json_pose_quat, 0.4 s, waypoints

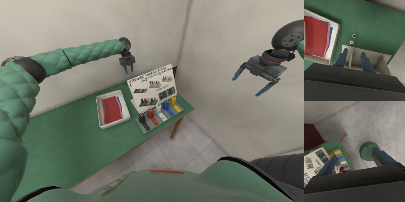R 443 -515 414, 0 0 -100, -95 -30 -1, 110. L 889 67 247, -1 0 -100, 43 -90 0, 40. Base. Head -8 50. Camera 139 -16 746, 63 -9 -77, -14 -99 0
{"right": {"position": [0.443, -0.515, 0.414], "rotation": [0.003, -0.806, 0.592, -0.001], "gripper": 0.110}, "left": {"position": [0.889, 0.067, 0.247], "rotation": [0.001, -0.976, -0.218, 0.003], "gripper": 0.040}, "base": [0.000, 0.000, 0.000], "head": [-0.141, 0.872]}

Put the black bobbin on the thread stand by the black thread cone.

{"right": {"position": [0.443, -0.515, 0.412], "rotation": [0.002, -0.806, 0.592, 0.000]}, "left": {"position": [0.895, 0.073, 0.091], "rotation": [0.001, -0.976, -0.219, 0.001]}}
